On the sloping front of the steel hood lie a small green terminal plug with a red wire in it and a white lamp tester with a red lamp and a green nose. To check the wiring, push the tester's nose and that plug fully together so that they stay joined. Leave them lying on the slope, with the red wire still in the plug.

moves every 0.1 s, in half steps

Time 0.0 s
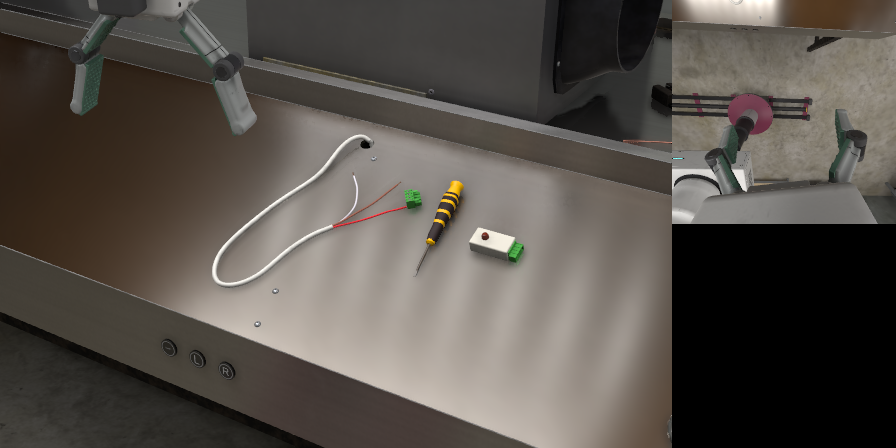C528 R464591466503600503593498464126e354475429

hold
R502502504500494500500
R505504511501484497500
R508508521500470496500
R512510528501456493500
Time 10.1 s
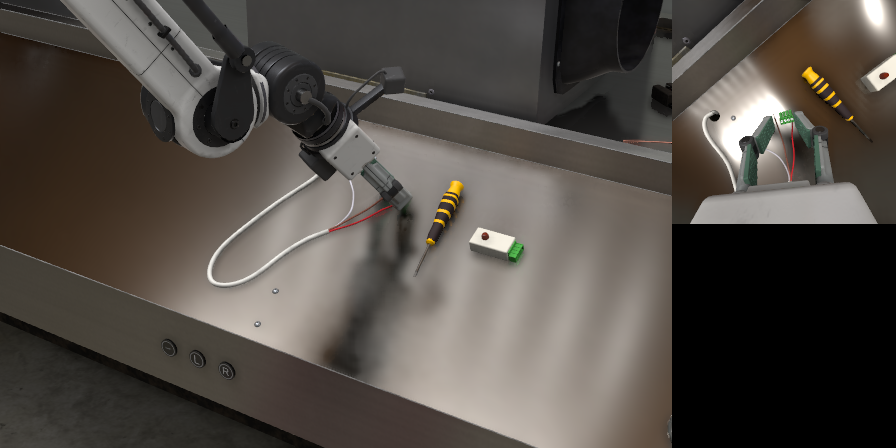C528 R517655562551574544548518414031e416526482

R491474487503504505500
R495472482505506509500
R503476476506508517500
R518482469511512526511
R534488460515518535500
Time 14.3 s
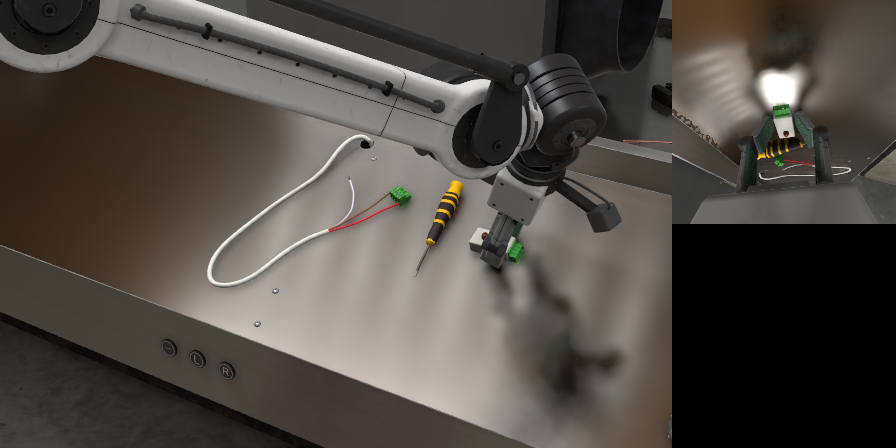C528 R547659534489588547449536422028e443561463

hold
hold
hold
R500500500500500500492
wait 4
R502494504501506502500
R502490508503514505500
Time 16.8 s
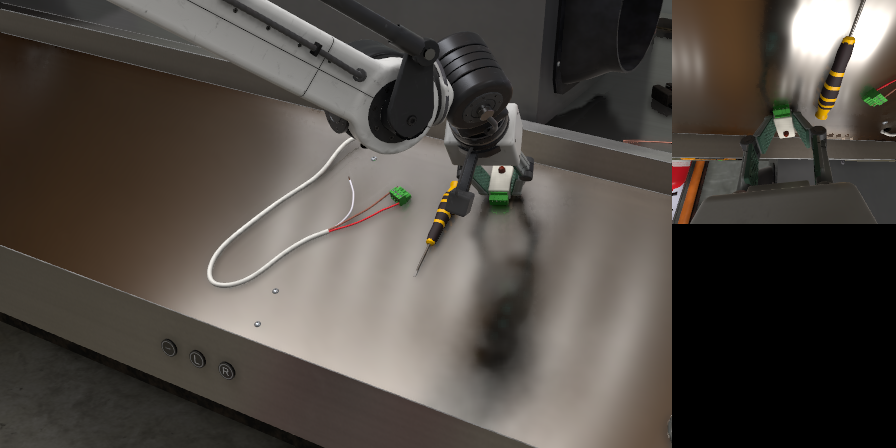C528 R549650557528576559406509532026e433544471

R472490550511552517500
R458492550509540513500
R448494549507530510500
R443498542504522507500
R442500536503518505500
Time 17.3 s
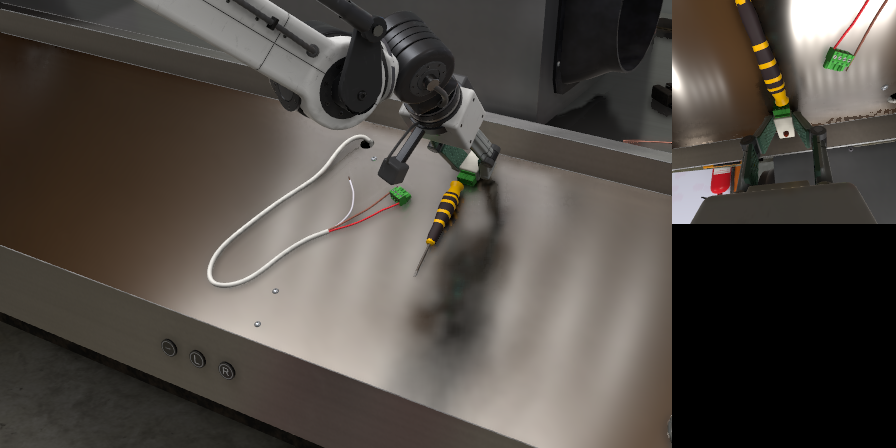C528 R542649566537576554418499557026e427539477

R447502524504518507500
R454504515506524508500
R462508501507532510500
R467510492506540512500
R473512487506540512500
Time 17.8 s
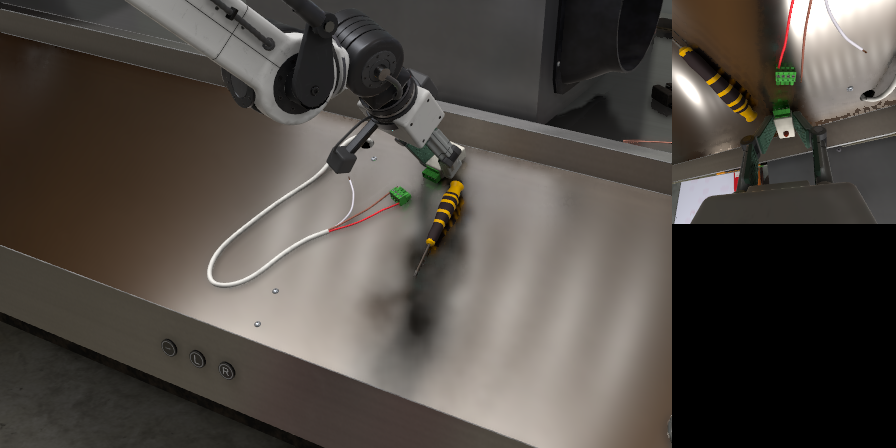C528 R531650570543576549432491573026e421533481

R479512486506534512500
R485510488505524509500
R488508490
R489506492501506502500
hold
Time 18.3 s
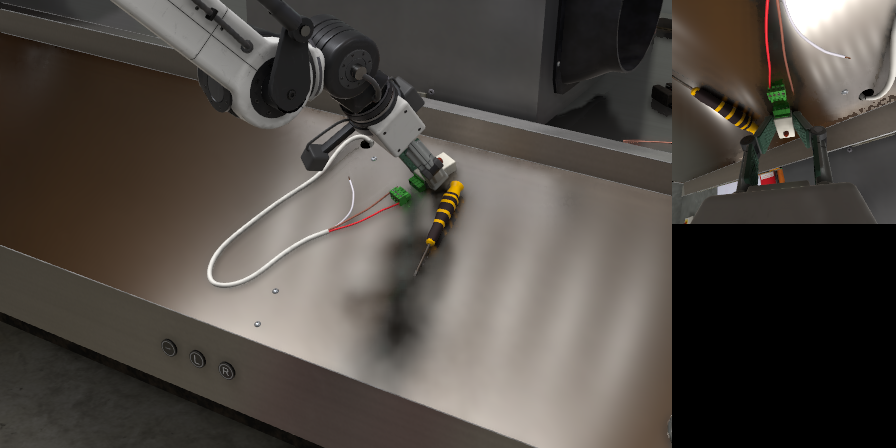C528 R528652567546577544445485582026e420531482

R496502497
hold
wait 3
R497502499
R496504497
R494506496
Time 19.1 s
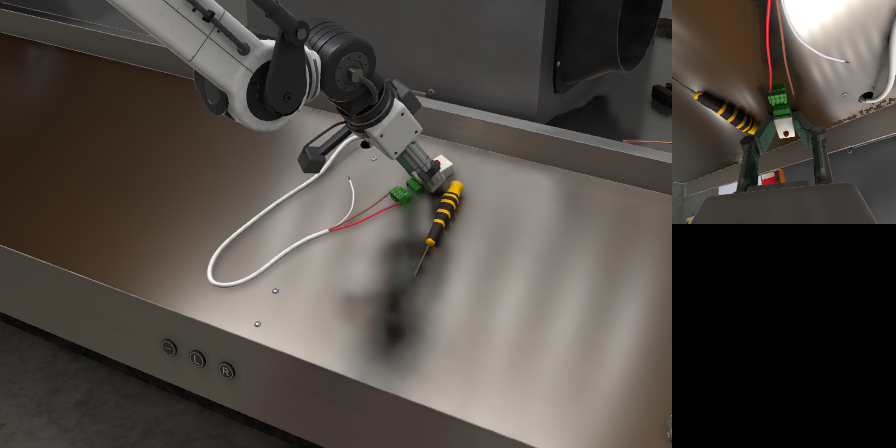C528 R527652567546577544446485583026e419531482

R493506495
R491506496
R491504496
R494504496
R494504496
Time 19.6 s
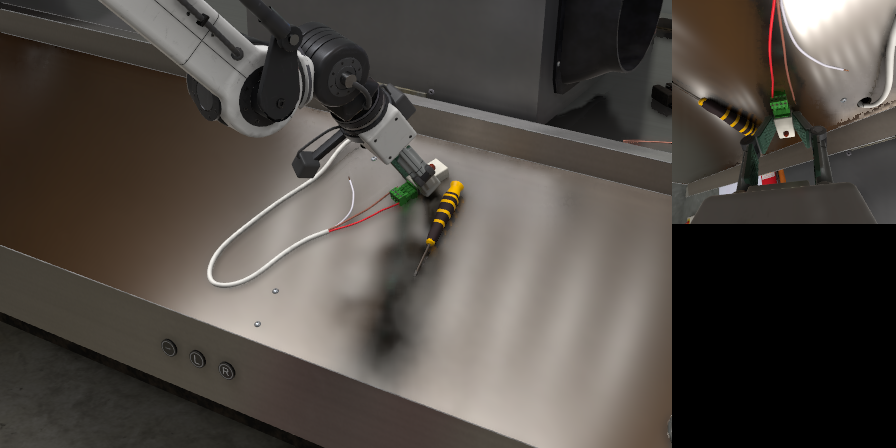C528 R526653566546577544446485583026e419531481

R494504496
hold
hold
hold
hold
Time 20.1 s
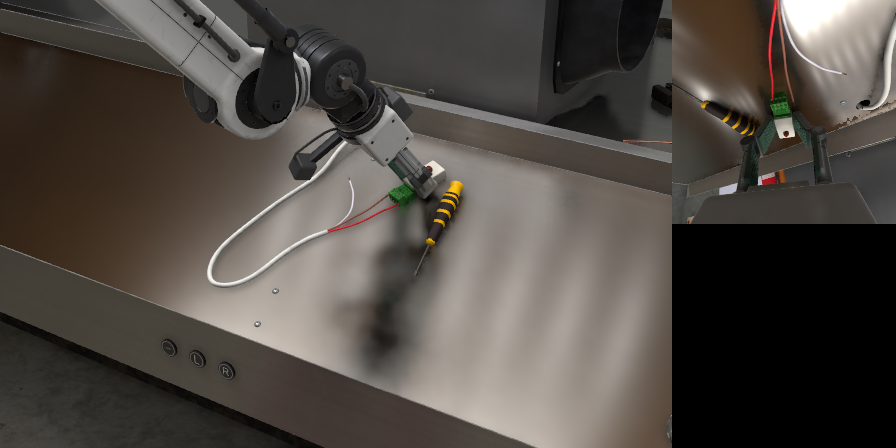C528 R525653565546577544446485583026e419530481

R500502500500500500508
hold
R500502500500500500510
R500502500500500500505
hold
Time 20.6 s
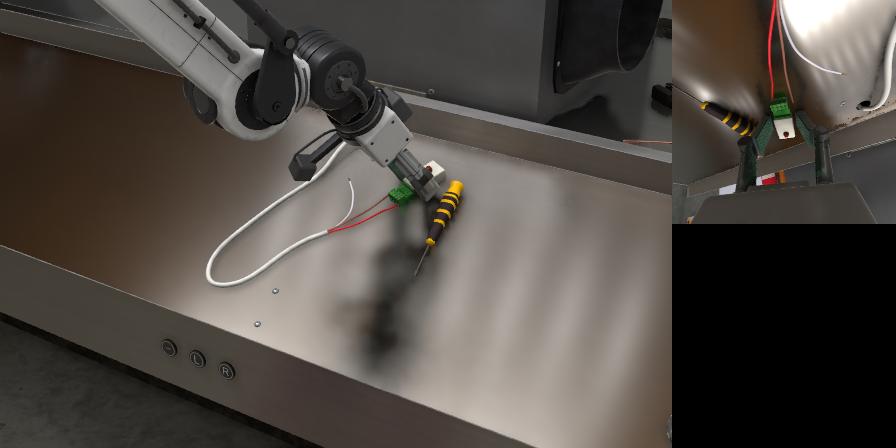C528 R525654565546577544446485583036e419530481

hold
hold
hold
R499496498
R496488496498498501500
R494478492497496499500
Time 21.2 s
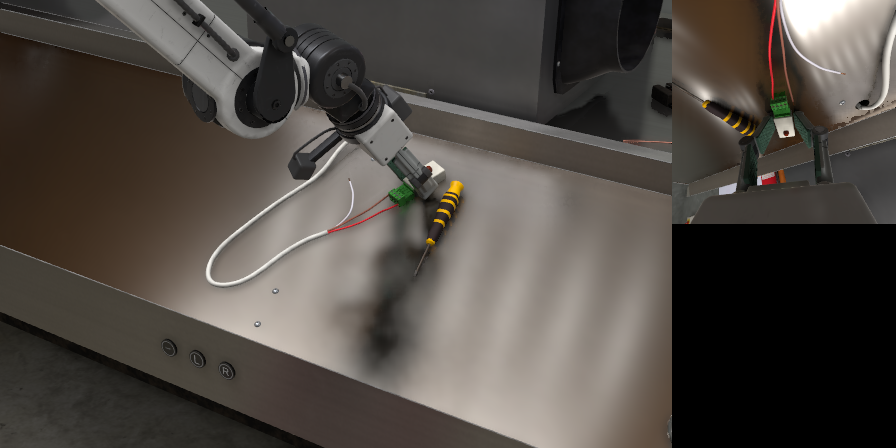C528 R524653565546577544445485582032e419530481

R490470489495492498500
R492470488488484495500
R493476490483476493500
R495484494477464489540
R498492496470454486540
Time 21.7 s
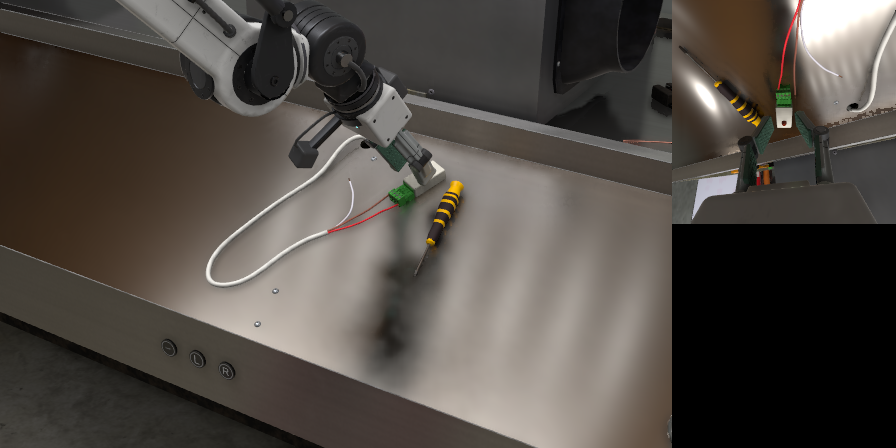C528 R523648563543579543435494576035e417525479

R500496500465444484540
R500500500462438483540
R501500502460432482529
R500500500461428481500
R500498500462424483500
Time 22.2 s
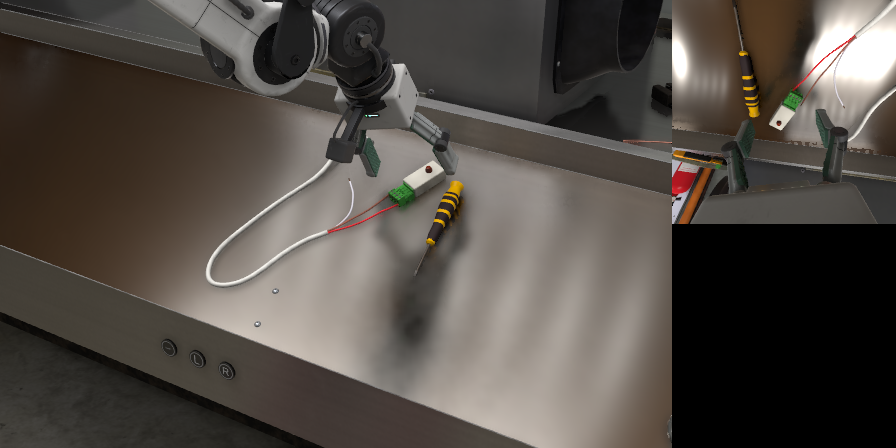C528 R523647563534586538408522533088e417526479

R500498500463424485500
R500498500466424486500
R500500500469426487500
R502502499473432487500
R503502501477440489500
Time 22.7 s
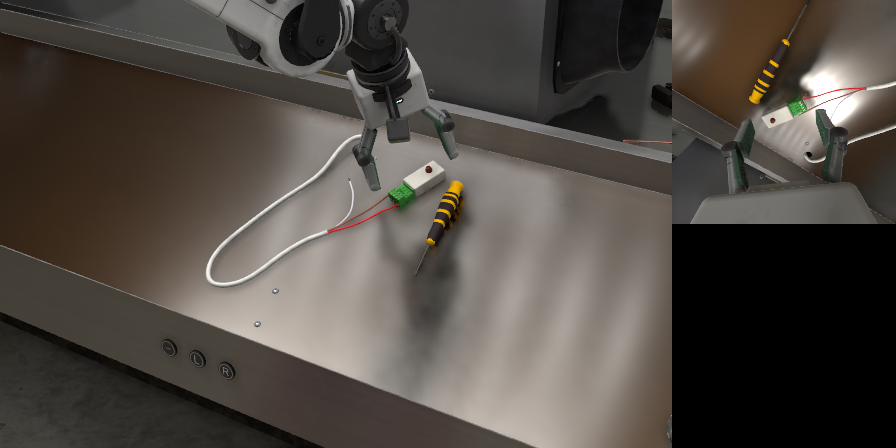C528 R523647563524591533409533476088e419529480

R503504501480450492500
R502506504484458495500
R502506504489470496500
hold
R500502500
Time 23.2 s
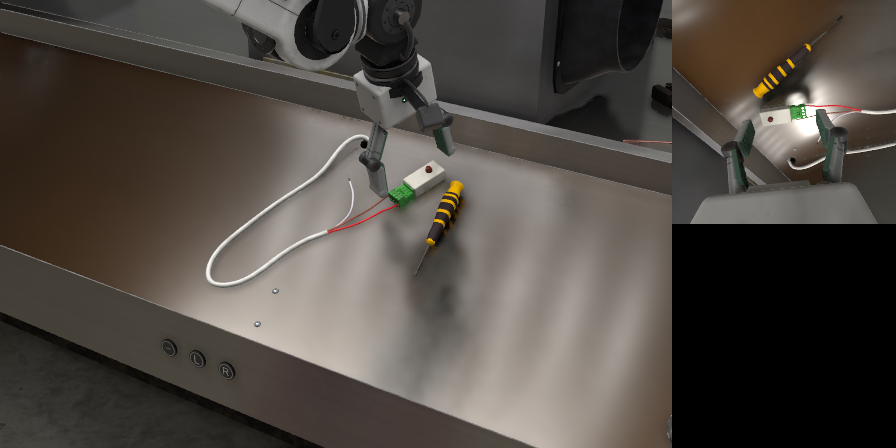C528 R523648563519594529418532452088e421533481

hold
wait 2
R501508502500498500500
R502514504
R504520504
R505520506499498498500
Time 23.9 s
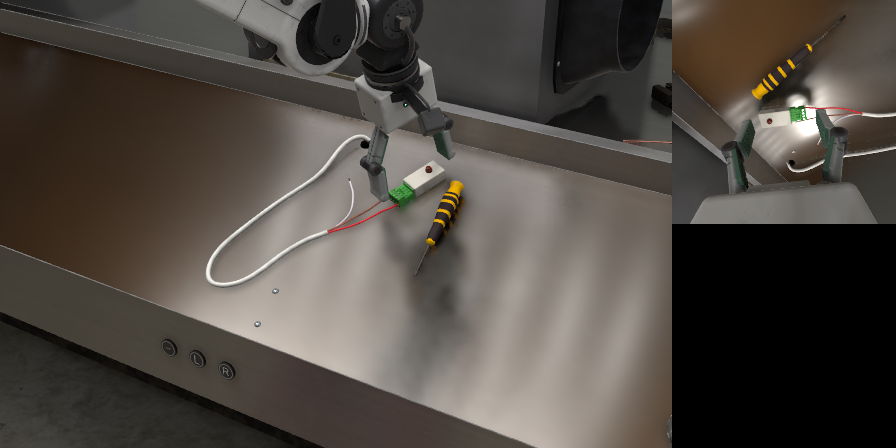C528 R523650564519594530419532451088e421534481

R503518505
R503514505
R502510504
R501508502
R501504502
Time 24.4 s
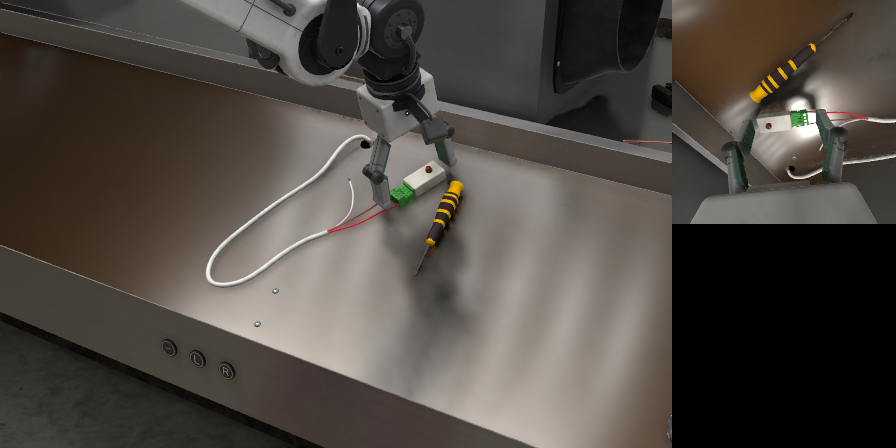C528 R524653564520594529420533450088e422536482

hold
R500500500500500500485
hold
hold
hold
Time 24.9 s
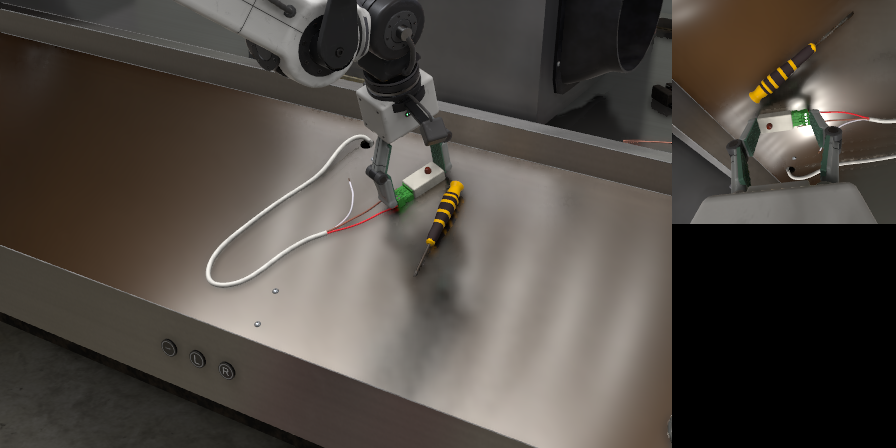C528 R524653565520594529420533450073e422537482

R500500500501500502492
R502500499502506504500
R501502497503512505488
R502502495504518504500
R502502495504518504500
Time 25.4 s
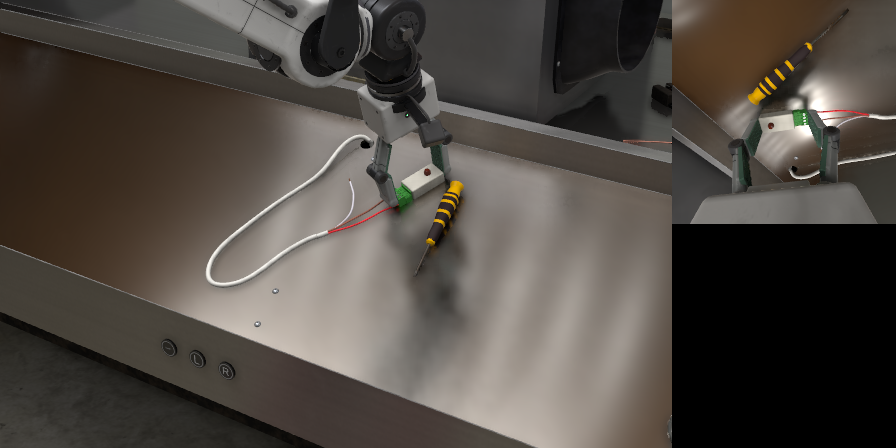C528 R524653564519593530416532455067e422537482

R503502496502514504500
hold
hold
hold
hold
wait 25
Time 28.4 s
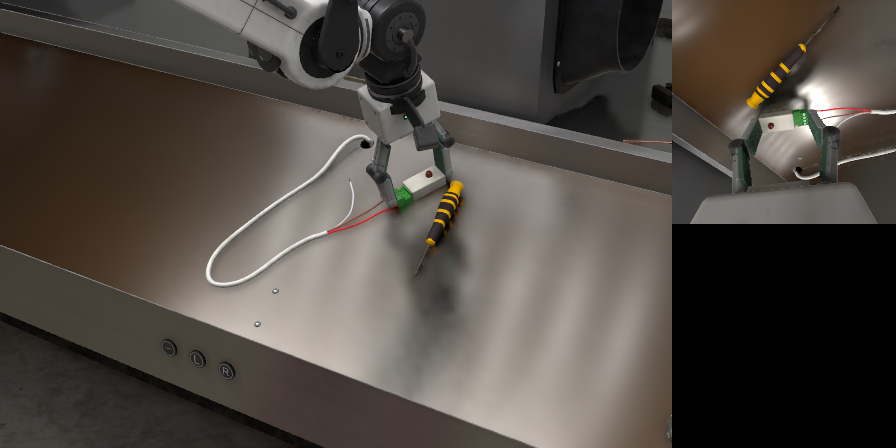C528 R524653564520594529413531461067e422537482

R500502500500500500508
hold
R500502500500500500510
hold
R500500500500500500509
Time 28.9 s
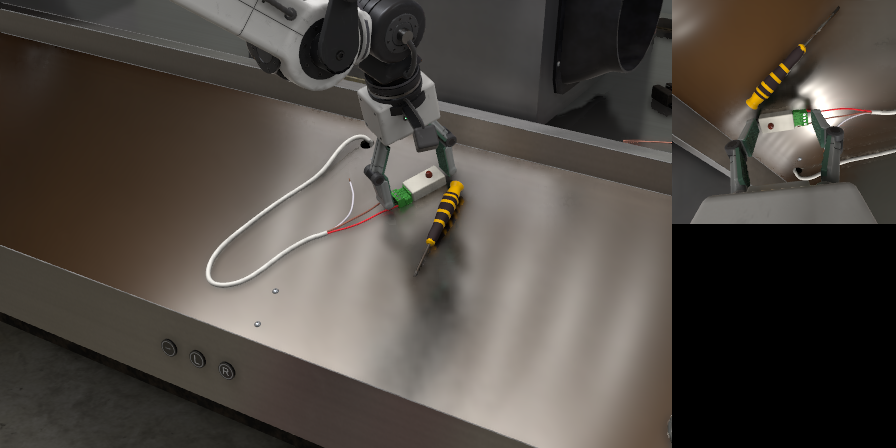C528 R524654564520593530413531461079e422537482

hold
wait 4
R498492496500500500511
R495482494
R493470490502500499500
R491462487501500497500
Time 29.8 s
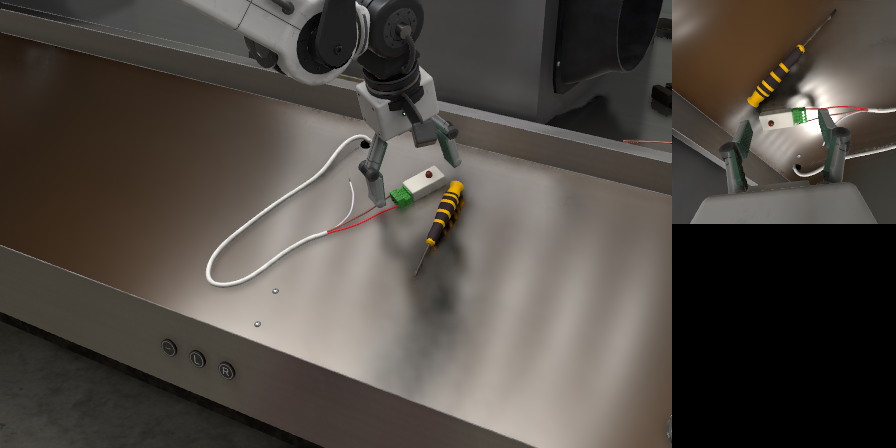C528 R524651563520593530413531461094e422534481

R485450483503500492500
R477440476504500487500
R464430469508500476500
R454424463511500468500
R450426463511500463500
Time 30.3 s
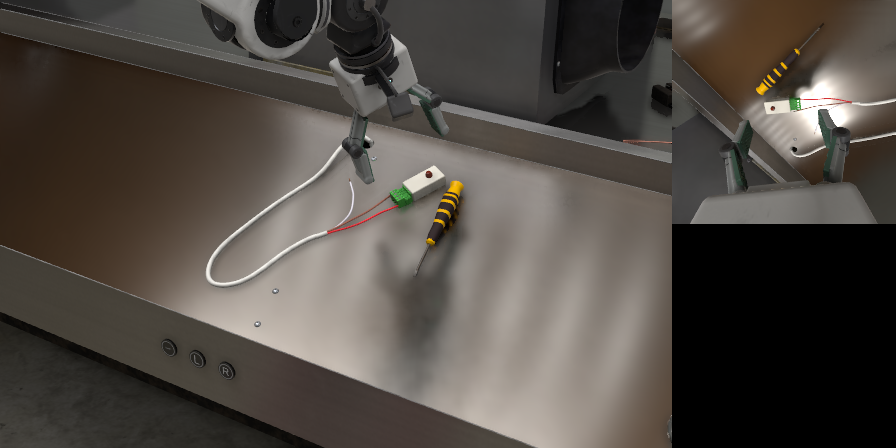C528 R519639558531589533418543462094e413519476

R451430464511500463500
R460442469509500469500
R468454476506500477500
R478466482504500482500
R485476488503500487500
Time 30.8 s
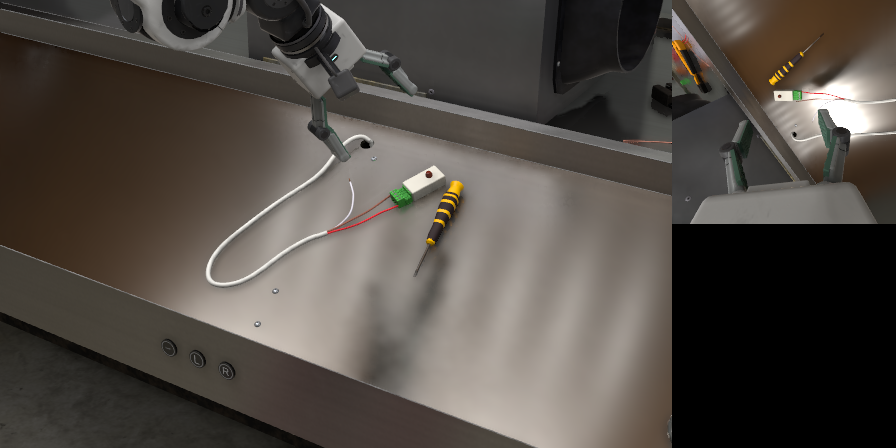C528 R510627552549578538429561465094e402504470

hold
hold
hold
R500500500
hold
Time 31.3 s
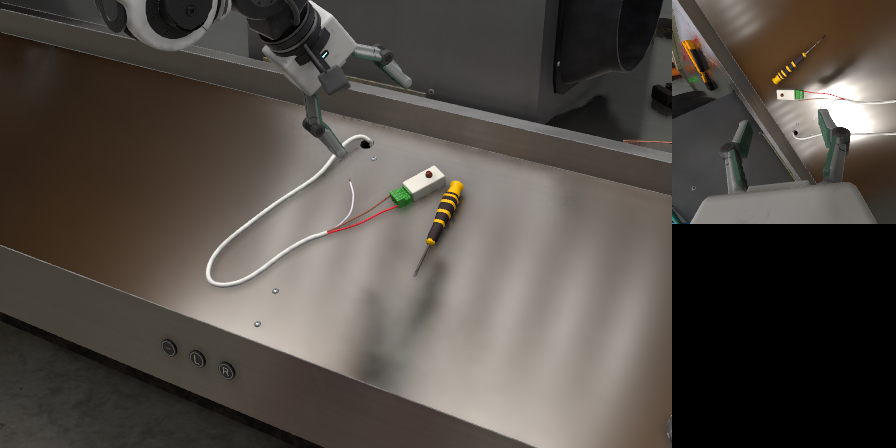C528 R509625551551577539431564466094e400503469

hold
hold
hold
hold
hold
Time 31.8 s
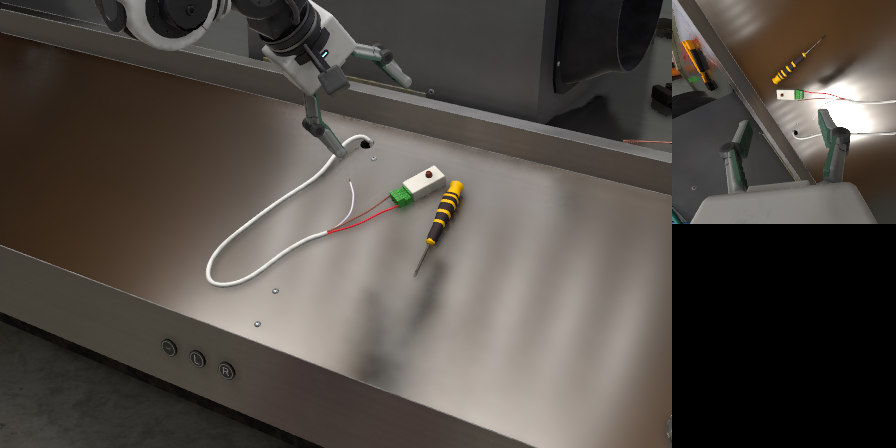C528 R509625551551577539431564466094e400503469

done
